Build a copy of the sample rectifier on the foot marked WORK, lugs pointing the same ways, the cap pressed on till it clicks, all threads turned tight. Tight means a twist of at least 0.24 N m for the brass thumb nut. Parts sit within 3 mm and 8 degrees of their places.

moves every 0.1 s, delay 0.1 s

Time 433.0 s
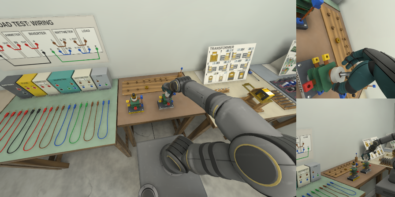C551 R533613359523596515447500585046t512510605i521569605m505569605e554543259 E490552

hold
hold
R510497510499498501500t500503500i499497500m500497500
R519495520498496502500t500505500i499498500m500498500
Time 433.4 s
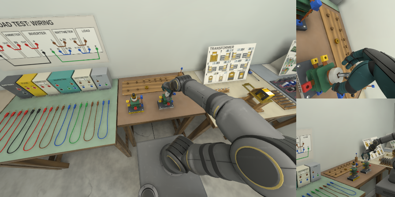C551 R533612360523596515447500585045t512510605i520568605m505569605e554543259 E490552

R524497533497493504500t501509499i499496500m500497499
R523502541497491504500t500501500i500499500m500499500
R520507545497490505500i500499500m500499500
R517511545497489504500m500499500e519509552
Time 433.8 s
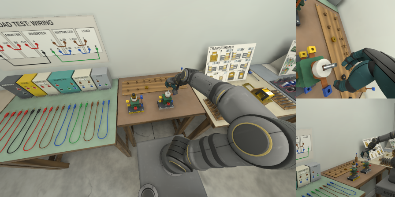C551 R540612372517598513439500579038t513515604i520566605m505566605e557543272 E490552

R514516544497488505500
R513522544496487505500
R515530548494485506500
R518537552492483506500
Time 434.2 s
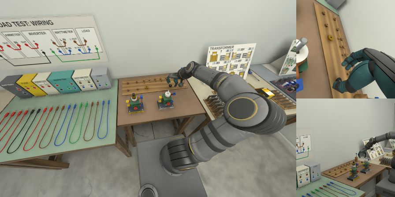C551 R545617386509599511428499570039t512513605i520566605m505565605e569551290 E490552

R521542554491482506500
R521543551492483505500
R518537544494487504500
R513528534496491502500
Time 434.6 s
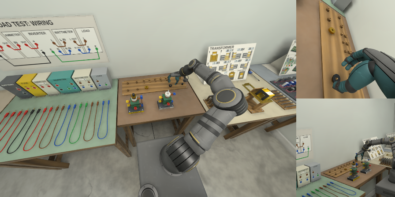C551 R551631403501600502416500554039t512513605i520566605m505565605e576572313 E490552

R508516520
hold
R501501503500500500500
hold
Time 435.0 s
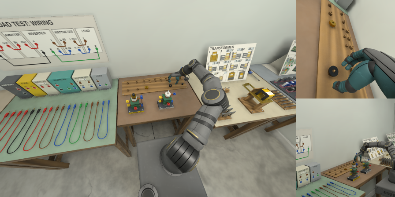C551 R553635407500600500414500551039t512513605i520566605m505565605e574580319 E490552

hold
R499500500
R494504499
R489510498
R488518498
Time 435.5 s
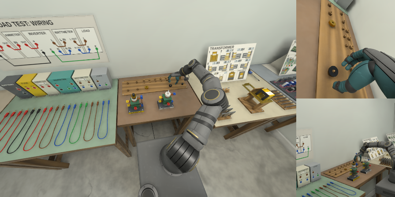C551 R552636407500600500414500551039t512513605i520566605m505565605e574580319 E490552

R492521498
R497517499
hold
R500503500
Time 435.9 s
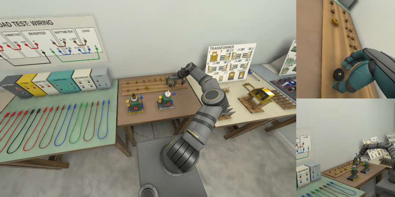C551 R549642407500600500414500551039t512513605i520566605m505565605e575581319 E490552

hold
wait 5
R500499499
hold
hold
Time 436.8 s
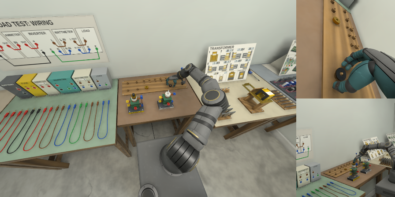C551 R549642407500600500414500551039t512513605i520566605m505565605e575581319 E490552

hold
Rt500503500i500497500m500498500
Rt500509500i500492500m500492500
Rt500512500i500488500m500489500
Rt500503500i500496500m500496500
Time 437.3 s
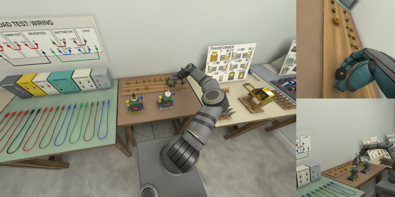C551 R549642407500600500414500551026t512520605i520559605m505559605e575581319 E490552

Rt501505499i500497500m500498500
Rt501509498i500497499m500498499
Rt501511497i499495498m500496498
hold
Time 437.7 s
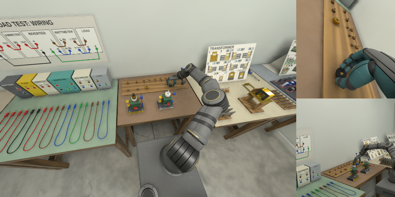C551 R549642407500600500414500551021t513523604i520557605m505557605e575581319 E490552

Rt501509498i499494499m500495499
Rm500496499
hold
hold
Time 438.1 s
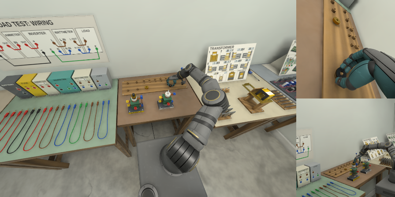C551 R549642407500600500414500551020t513523604i520557605m505556604e575581319 E490552

R500498500
R500494500
R500487499500501500500
R500474495500504500500
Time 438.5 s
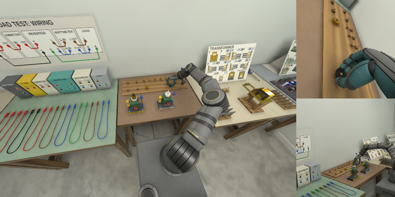C551 R549640407500600500414500551020t513523604i520557605m505556604e575580319 E490552

R500463489500509500500
R499457478500515500500e500455466
R497457468500520500500
R494459459500524500500
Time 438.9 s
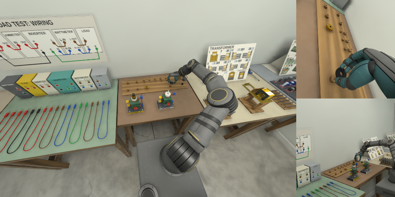C551 R549628401500600500422500563020t513523604i520557605m505556604e575568310 E490552

R490462455500525500500
R486463451500526500500
R483464450500525501500
R484470455499521500500e443458446
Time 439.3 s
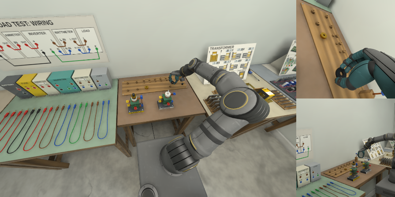C551 R545614386500600502444499583020t513523604i520557605m505556604e566549289 E490552

R485478462499517500500e446470456
R486484469498514500500e460482464
R487485471498513501500e481492464
R484482466498515501500e498499457
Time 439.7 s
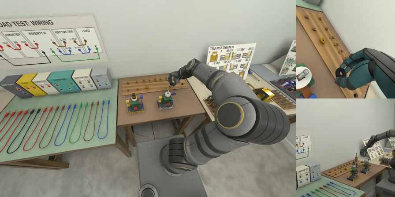C551 R541608374500600500460500592020t513523604i520557605m505556604e552541275 E490552

R481478459499518501500
R482483462500518499500
R486493470501517499500
R491501483
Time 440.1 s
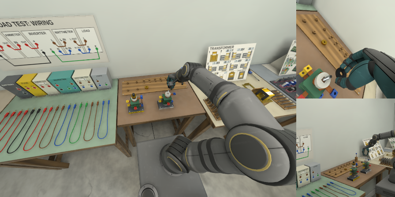C551 R535603362500600500479500598020t513523604i520557605m505556604e553542260 E490552

R495502493500506500500
hold
hold
hold
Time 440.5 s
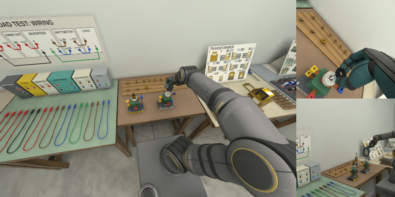C551 R534603360500600500484500599020t513523604i520557605m505556604e552543258 E490552

R501502501
R501505501
R501510501
R500514500t500510497m500497499
R500517500
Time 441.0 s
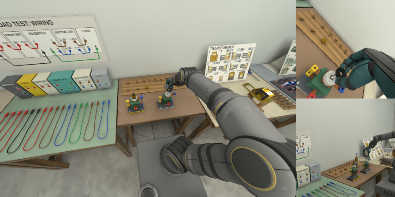C551 R534606360500600500484500599020t513523604i520557605m505556604e551542259 E490552

R500518501
R500518501
R500516501
R501512500
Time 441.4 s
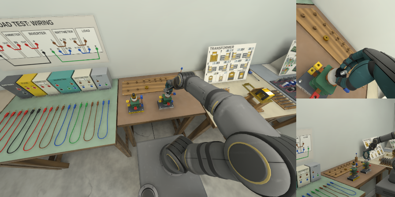C551 R534612360500600500484500599020t512524604i520557605m505556605e551542260 E490552

hold
hold
R500501500
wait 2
Rt501504499i500497499m500498500
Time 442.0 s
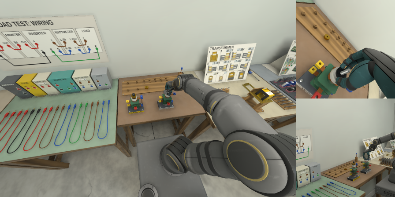C551 R534613360500600501484499599020t512524604i520557606m505556605e550542260 E490552

Rt500501500i500499500m500499500
Rt500499500i500501500m500501500
Rt500499500i500502500m500502500
Rt500498500i500503500m500503500
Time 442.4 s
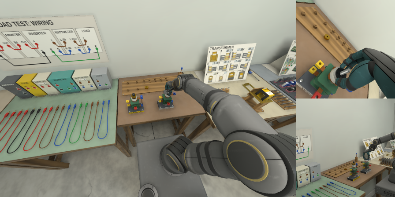C551 R534613360500600501484500599023t512521604i520558605m505557604e550542260 E490552

R500501501t500498500i500504500m500504500
Rt500491500i500510500m500511501
Ri500511500m500512501
Rt501493500i500506500m500512501
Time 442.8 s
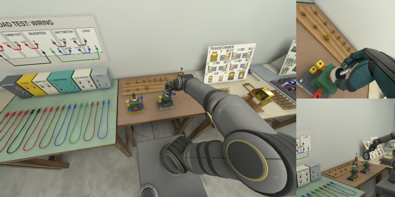C551 R534613360500600500484500599038t512515604i520566605m505566605e550542261 E490552

Ri500501500m500502500
Rm500498500
hold
Ri500499500
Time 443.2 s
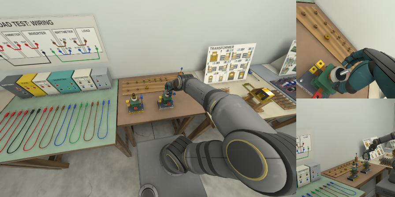C551 R534613360500600500484500599042t513512604i520567605m505567605e550542261 E490552

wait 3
R507498504500499500500
R518494510500498500500
R520493523500495500500
R511495539499490501500
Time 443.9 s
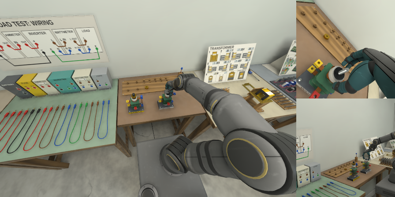C551 R537612361500600500482500598042t513512604i520567605m505567605e551542263 E490552

R495501547499487500500
R482506544500488500500
R475507538502490499500e435498545
R469511534502491499500e425506543
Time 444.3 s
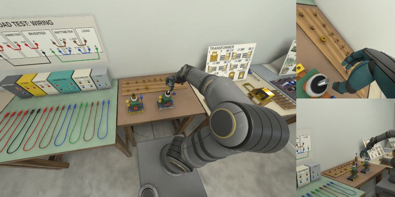C551 R535613374499600498470502595042t513512604i520567605m505567605e540539279 E490552

R462518537502490499500e428514546
R456528540501490500500e443522549
R453535540501490501500e456526548
R452539538500492501500
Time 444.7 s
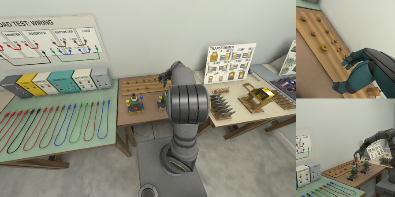C551 R523619387501600500459501591042t513512604i520567605m505567605e519545294 E490552

R452540535500493501500
R455537530500495501500
R461531524501496501500
R471522517
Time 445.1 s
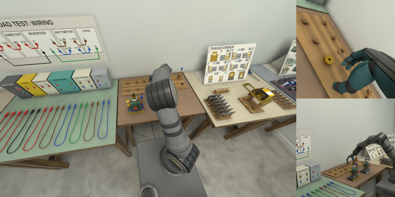C551 R507631398501600499452501588042t513512604i520567605m505567605e510555306 E490552

R483512509
R493505504500500501500
hold
hold
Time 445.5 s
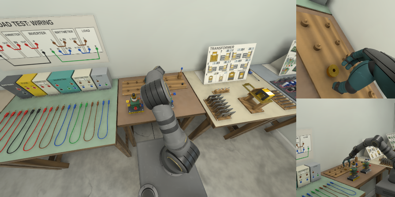C551 R502636401500600500451500587042t513512604i520567605m505567605e508557308 E490552

hold
R494505502
R489511503
R488519503
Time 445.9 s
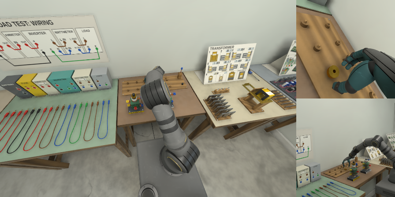C551 R500637401500600500451500587042t513512604i520567605m505567605e508558309 E490552

R493522502
R498517501
hold
hold
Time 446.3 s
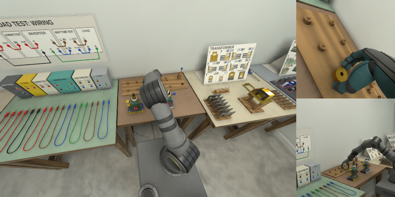C551 R498643402500600500451500587042t513512604i520567605m505567605e507560311 E490552

hold
hold
Rt500505500i500494500m500495500
Rt500511500i500489500m500489500
Rt500512500i500488500m500488500
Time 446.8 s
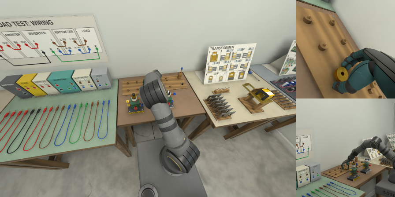C551 R498643402500600500451500587034t513516604i520562606m505563605e507560311 E490552

Rt500503500i500498500m500499500
Rt500505499i499498499m500499499
Rt501508498i499498499
Rm500497499
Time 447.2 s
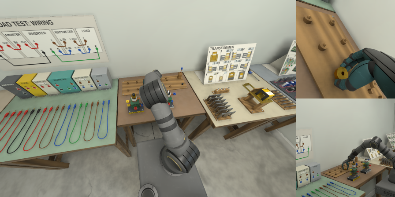C551 R498643402500600500451500587026t513520604i520559605m505559605e507560311 E490552

Rt501508498i500494499m500495499
hold
Rt500508499
hold
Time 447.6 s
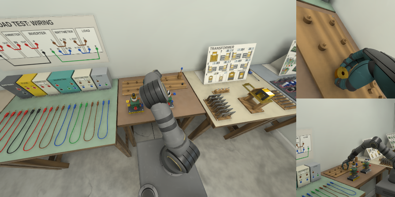C551 R498643402500600500451500587024t513521604i520558605m505558605e507560311 E490552

Rt501510498
R501494499500498500500t501511498i499494499m500495499
R501485498500495500500
R503476494500488500500
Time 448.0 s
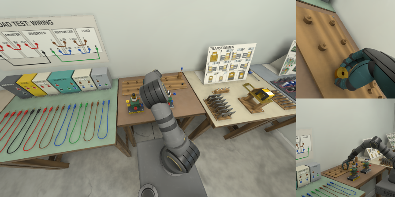C551 R498642401500600500450500586024t513521605i520557606m505558605e507560311 E490552

R505470489500480500500e512488493
R508469484500472500500e516488495
R509470480500468500500
R512473478500466500500
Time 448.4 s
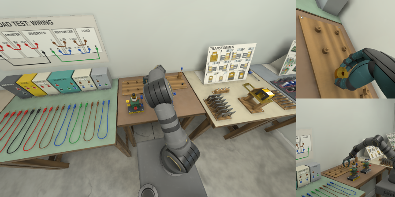C551 R500632397500600500429500570024t512521605i520557606m505558605e512556309 E490552

R514475477500465500500
R516476476500465500500
R517476475499465501500
R519475474499465500500
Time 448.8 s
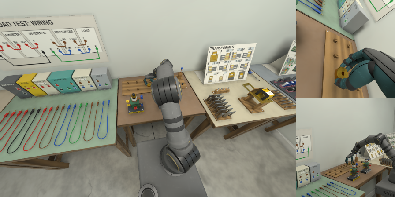C551 R504624389500600501407500537024t513521605i520557606m505558605e518553309 E490552

R520475473499465500500
R523474472500465500500
R525474471499465500500e509498502
R527473470499465500500e509498501
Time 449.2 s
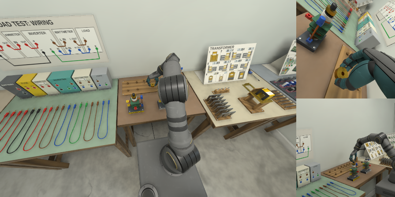C551 R512616380500600501400500498024t512521605i520557606m505558605e523552309 E490552

R529471469499464500500e508498500
R532470468499464500500
R535470467499465500500
R537472467499465500500
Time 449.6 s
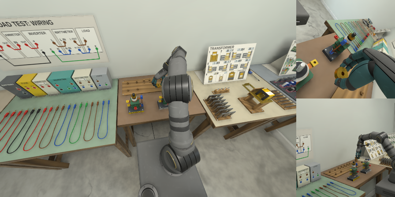C551 R521606370500600501409500459024t512521605i520557606m505558605e526551308 E490552

R537476469499466500500t502511497
R532484474499469500500
R523495482499475500500e508497497
R514502489499482500500
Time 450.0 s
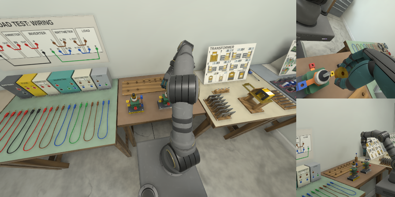C551 R532600361500600500429500430024t513521604i520557606m505558605e529549306 E490552

hold
hold
R501500500
hold
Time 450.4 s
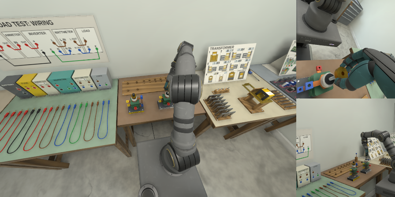C551 R534602360500600500435500424024t513521604i520557606m505558605e530549306 E490552

hold
R501502501
R501505501
R501509501
R501511500
R501513500
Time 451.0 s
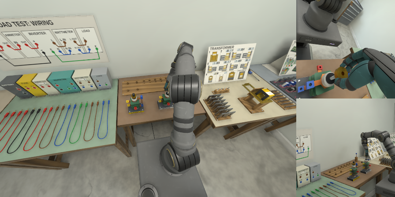C551 R534603360500600500435500424024t513521604i520557606m505558605e529549307 E490552

R500514500
R500513500
R500512500
R500508500
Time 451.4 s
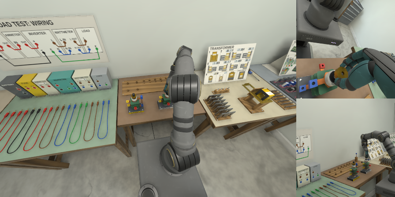C551 R534608360500600500435499424024t513521604i520557606m505558605e529550307 E490552

hold
hold
hold
R501500500501511500500t501515496i499492498m500493497
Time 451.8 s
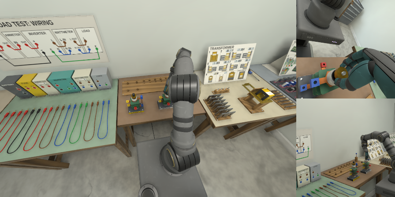C551 R534610360500600500435500424024t513521604i520557606m505558605e529550308 E490552

R501500500501524500500t501516496
R501500500501544500500t501517495i499491497m500492497
R500500500500559500500
R500500500500570500500
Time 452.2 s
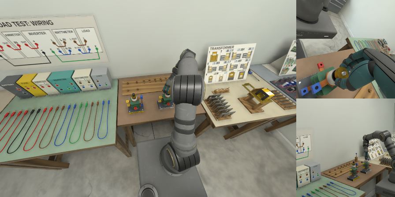C551 R534610360500600501411501455023t512521604i521556605m506558605e531546302 E490552

R500500500500575500500t503517495i498492498m499491497
R500500500500576501500
R500500500500576501500
R500500501500576501500
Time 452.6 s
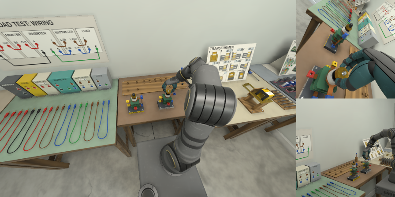C551 R534610360501600500407501538023t512522604i520557605m505558605e538540281 E490552

R500500501500576501500
R500500501501572500500
R501499501501567500500
R500499501502563499500
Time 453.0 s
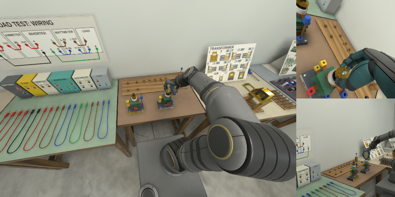C551 R533610360500600499466501594023t512522604i520557605m505558605e542540262 E490552

R500500501501561500500
R500500501501561499500
R501500502500565499500
R501500502500569499500
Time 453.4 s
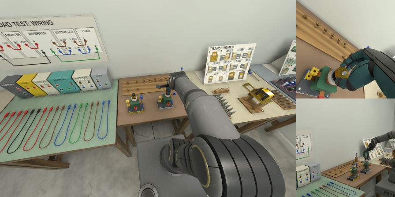C551 R533610360499600500534501594023t513522604i520557605m505558605e530540259 E490552

R501501502500573499500
R502500501500575499500
R502500501500577499500
R502499501500576499500
